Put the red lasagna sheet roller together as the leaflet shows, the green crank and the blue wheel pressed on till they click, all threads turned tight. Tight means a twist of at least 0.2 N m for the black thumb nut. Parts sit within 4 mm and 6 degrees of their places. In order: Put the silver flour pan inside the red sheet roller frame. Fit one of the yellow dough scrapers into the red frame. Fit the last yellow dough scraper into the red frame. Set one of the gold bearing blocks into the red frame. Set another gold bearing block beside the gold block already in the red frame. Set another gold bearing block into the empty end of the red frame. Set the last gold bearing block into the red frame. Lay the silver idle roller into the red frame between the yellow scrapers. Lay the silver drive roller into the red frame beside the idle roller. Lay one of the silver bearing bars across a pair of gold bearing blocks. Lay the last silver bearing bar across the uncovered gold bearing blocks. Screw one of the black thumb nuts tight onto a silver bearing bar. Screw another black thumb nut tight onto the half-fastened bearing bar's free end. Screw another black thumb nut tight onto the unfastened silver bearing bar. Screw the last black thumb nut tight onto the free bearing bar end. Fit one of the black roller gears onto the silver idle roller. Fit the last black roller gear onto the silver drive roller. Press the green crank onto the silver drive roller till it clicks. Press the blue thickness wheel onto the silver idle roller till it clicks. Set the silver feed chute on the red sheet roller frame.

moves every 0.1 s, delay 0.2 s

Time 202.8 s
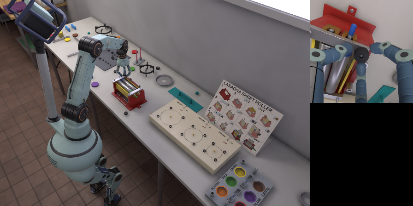C544 R441774618500600501579500561035t500475646i522513647m478512646e408675546

R500500500500445500500
R500500500500445500500
R500500500500446500500
R500500500500447500500
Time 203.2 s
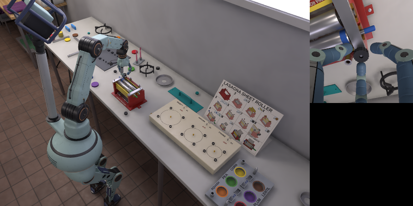C544 R441774618500600500508500600035t500475646i522513647m478512646e408675546

R500500500500447499500
R500500500500446499500
R500500500499446500500
R500500500499446500500
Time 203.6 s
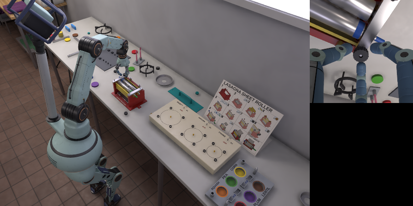C544 R441774618500600501433499574035t500475646i522513647m478512646e408675546

R500500500500446500500
R500500500500445499500
R500500500500449499500
R500500500500469500500
